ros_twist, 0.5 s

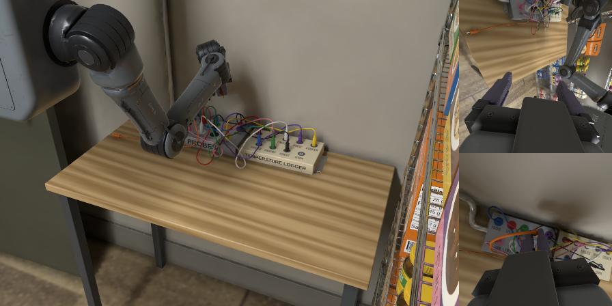R 634 -237 193, 54 6 -84, 39 -90 19, 11. L 351 144 372, 3 -73 -68, -32 -65 69, 94. Base. Camera -647 -811 844, 77 33 -54, 39 -92 0

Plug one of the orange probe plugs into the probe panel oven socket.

right_twist: {linear: {x: 0.017, y: -0.030, z: -0.193}, angular: {x: 0.32, y: 0.14, z: -0.51}}
right_gripper: {position: 0.000}
left_twist: {linear: {x: 0.000, y: 0.000, z: 0.000}, angular: {x: 0.00, y: 0.00, z: 0.00}}
left_gripper: {position: 0.094}
cmd_vel: {linear: {x: 0.000, y: 0.000}, angular: {z: 0.000}}
